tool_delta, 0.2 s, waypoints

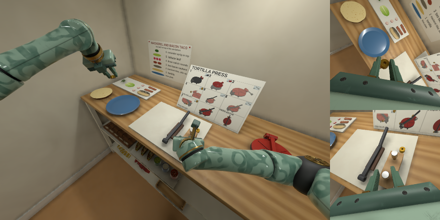R 92 437 321, 7 65 75, 100 0 -9, 32. L -256 219 532, 5 83 55, 98 -15 14, 24. Base. Head 11 40. Camera 520, 0 64 77, 100 0 0

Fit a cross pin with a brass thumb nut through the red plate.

R501500500500500500468 L500500500500500500476 B500500500 E499500
